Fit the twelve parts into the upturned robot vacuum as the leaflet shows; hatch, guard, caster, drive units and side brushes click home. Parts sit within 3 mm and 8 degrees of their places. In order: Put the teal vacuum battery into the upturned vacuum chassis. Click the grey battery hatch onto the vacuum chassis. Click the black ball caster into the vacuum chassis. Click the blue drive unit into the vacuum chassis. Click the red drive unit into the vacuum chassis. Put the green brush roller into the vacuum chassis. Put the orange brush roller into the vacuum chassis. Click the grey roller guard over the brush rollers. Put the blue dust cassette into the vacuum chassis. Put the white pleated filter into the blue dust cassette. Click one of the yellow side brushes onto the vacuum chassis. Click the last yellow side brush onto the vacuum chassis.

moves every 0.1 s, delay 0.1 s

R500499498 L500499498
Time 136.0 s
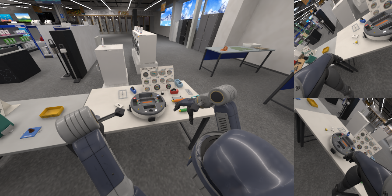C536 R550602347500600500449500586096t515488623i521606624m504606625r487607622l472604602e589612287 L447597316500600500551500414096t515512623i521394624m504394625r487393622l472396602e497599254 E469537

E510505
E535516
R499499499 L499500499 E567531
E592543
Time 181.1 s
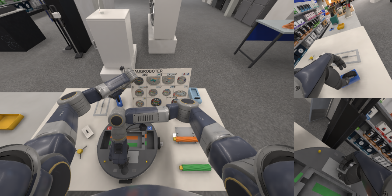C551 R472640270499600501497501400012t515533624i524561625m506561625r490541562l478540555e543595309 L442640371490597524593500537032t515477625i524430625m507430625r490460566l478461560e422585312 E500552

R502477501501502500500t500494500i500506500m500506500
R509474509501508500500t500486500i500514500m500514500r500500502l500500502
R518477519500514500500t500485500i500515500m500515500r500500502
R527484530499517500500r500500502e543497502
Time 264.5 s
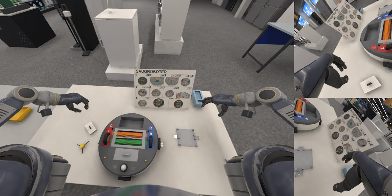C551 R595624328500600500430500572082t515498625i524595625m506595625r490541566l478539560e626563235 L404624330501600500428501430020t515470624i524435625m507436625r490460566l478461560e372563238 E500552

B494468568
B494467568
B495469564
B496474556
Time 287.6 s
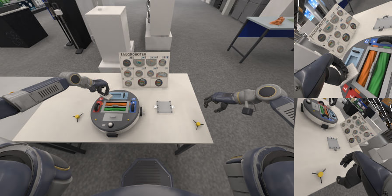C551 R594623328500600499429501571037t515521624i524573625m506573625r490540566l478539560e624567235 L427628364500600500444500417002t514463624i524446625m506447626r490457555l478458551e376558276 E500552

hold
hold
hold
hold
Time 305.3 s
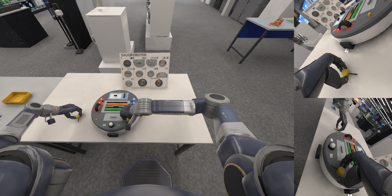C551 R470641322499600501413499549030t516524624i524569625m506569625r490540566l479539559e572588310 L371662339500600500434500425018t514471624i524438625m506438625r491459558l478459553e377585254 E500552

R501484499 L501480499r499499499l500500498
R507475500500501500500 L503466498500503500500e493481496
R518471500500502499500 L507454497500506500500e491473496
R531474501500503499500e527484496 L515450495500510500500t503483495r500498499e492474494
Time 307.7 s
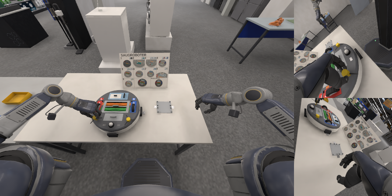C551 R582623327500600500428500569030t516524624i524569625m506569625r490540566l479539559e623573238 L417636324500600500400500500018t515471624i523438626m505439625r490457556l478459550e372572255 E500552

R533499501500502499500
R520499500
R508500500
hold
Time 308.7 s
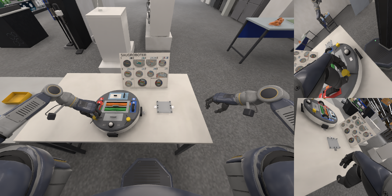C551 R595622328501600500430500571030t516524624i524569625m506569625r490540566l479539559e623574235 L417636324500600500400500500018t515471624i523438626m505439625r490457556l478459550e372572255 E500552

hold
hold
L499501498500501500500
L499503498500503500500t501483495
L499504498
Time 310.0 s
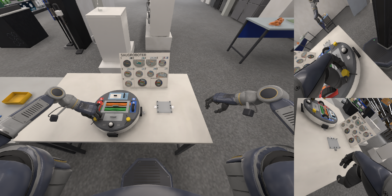C551 R595623328501600500430500571030t516524624i524569625m506569625r490540566l479539559e623574235 L417641324500600500400500503018t514471624i523438626m505439625r490457556l478459550e373575256 E500552

L499507499t503481494i498513496
L499509499t503478493i498514495m500507497
L499511499t504475492i498515495m500508497
L499513499t504475491i499513495m500509496
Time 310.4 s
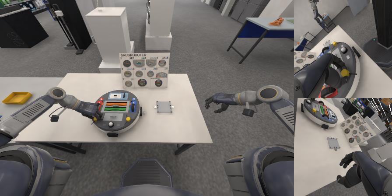C551 R594623328501600500430500571030t516524624i524569625m506569625r490540566l479539559e622574235 L417642324500600500400500503018t514471624i523438625m505439624r490457556l478459550e372574257 E500552

L498514499
L498515498i498513496
L498516498
L498500499
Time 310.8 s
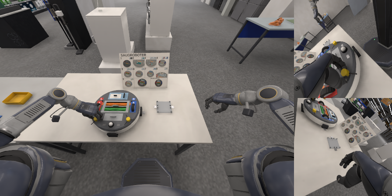C551 R594623328501600500430500571030t516524624i524569625m506569625r490540566l479539559e622574236 L417643325500600501400500502017t514471624i524439625m506441623r490457556l478459550e372575257 E500552

L498500499
hold
hold
hold
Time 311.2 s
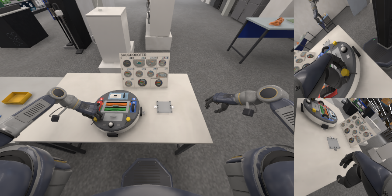C551 R595622328501600500430501571030t516524624i524569625m506569625r490540566l479539559e623574235 L417642324500600500400500503017t514471624i524438626m506440624r490457556l478459550e373575256 E500552

hold
L499500497
L499499497
Lt503477492
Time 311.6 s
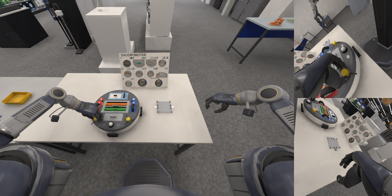C551 R595622328501600500430500571030t516524624i524569625m506569625r490540566l479539559e623574235 L417642324500600500400500503017t514471624i524438626m505440624r490457556l478459550e373575256 E500552

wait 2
Lt502488497i499507498m500504498
Lt501500500i500500501m500501500
Lt500501500i500498500m500499500
Lt500502500i500497500m500497500
Lt500503500i500496499m500496500
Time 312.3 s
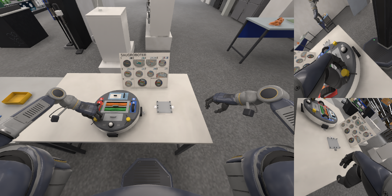C551 R595622328501600500430500571030t516524624i524569625m506569625r490540566l479539559e623574235 L417642324500600500400500502019t513472624i524437626m505439624r490457556l478459550e373575256 E500552

Lt501504500i500494499m500494500r500501502l500501501
Li500496500m501493501r500504504l500501503
R500500499 L500499499t501501500m501494501r500501505l501502506
Lm501497500r500501503
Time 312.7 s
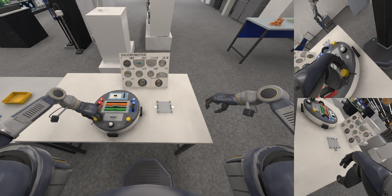C551 R595622328501600500430500571030t516524624i524569625m506569625r490540566l479539559e623574235 L417642324500600500400500503029t514476624i524431625m505433624r490458557l478459551e373575256 E500552

Lm500500501r500499505
L500495500m500501500l500500502
L500486499l500500502
L500475498500501500500t501509501i499492500m500491500r500500502e497486500
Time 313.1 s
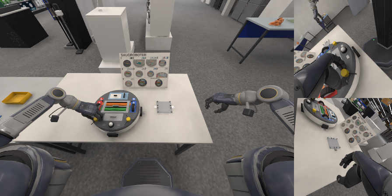C551 R595623328501600500430501571030t516524624i524569625m506569625r490540566l479539559e623574235 L417641324500600500400500503031t514476624i524430626m506430625r490459563l479461557e373575256 E500552

L499465498500502500500t501510501i499490500m500490500l500500502e496479500
L494461496500504500500r500501501e497480500
L487463492500507500500t500504500r500501501e497480497
L481472488500510500500
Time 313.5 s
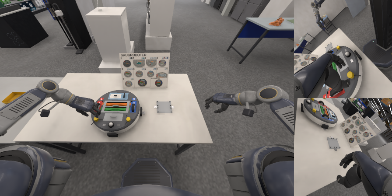C551 R595623328501600500430500571030t516524624i524569625m506569625r490540566l479539559e623574235 L416628323499600500400499506048t515484625i523421626m506422625r490459565l478461559e371567255 E500552

L476484486500513500500
L477493487499513499500
L483498490499510500500
L490499494500506500500
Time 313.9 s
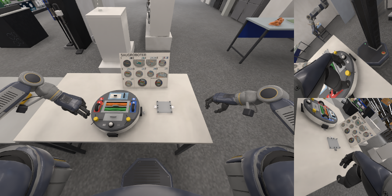C551 R595622328501600500430500571030t516524624i524569625m506569625r490540566l479539559e623574235 L406619318500600500403500523050t515486625i523420626m506421625r490460566l478461559e371563253 E500552

hold
hold
hold
hold
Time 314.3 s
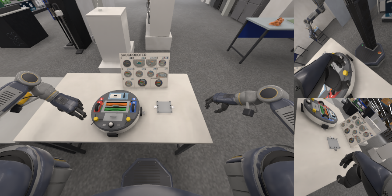C551 R595622328501600500430500571030t516524624i524569625m506569625r490540566l479539559e623574235 L404619317500600500404500529050t515486625i523420626m506421625r490460566l478461559e371563253 E500552

hold
hold
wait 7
L500500498
hold
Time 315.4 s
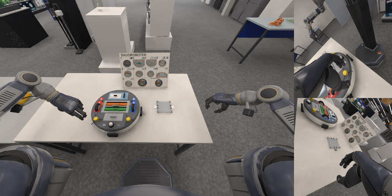C551 R595622328501600500430501571030t516524624i524569625m506569625r490540566l479539559e623574235 L404619317500600500404500528050t515486625i523420626m506421625r490460566l478461559e371563253 E500552

done
